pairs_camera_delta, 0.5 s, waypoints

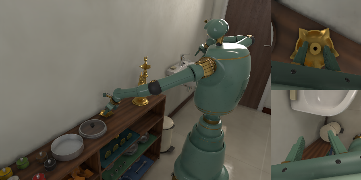R 630 -333 1879, -40 61 68, 85 52 2, 56. L -216 165 1415, -51 66 55, 38 -40 83, 37. Base. Camera 1621, 2 -89 -45

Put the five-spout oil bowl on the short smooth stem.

R: position x=+0 y=+0 z=+0 | L: position x=-1 y=+1 z=+0 rotation rx=-0.4 ry=+0.3 rz=+0.4 grip=-37 | base forward=+0 left=+0 turn_left=+0.0
